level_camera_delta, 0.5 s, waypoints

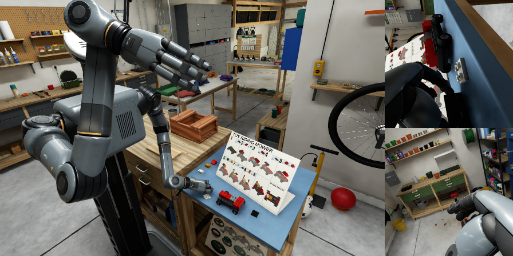R -12 79 434, 74 57 35, 42 1 -91, 96, tips 17 -13 122, 29 106 123, 6 107 125, -18 107 121. L 24 838 872, 45 55 70, -87 9 49, 38, tips 16 -8 124, 27 -82 125, 6 -44 67, -13 -40 59. Base. Camera 1687, -3 46 89, 100 7 0

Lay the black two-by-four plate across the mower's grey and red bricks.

R500500500t500500500i500500500m500500500r500500500 L515461483495500506485t502485499i499516498m500499496r500499499 B500500500
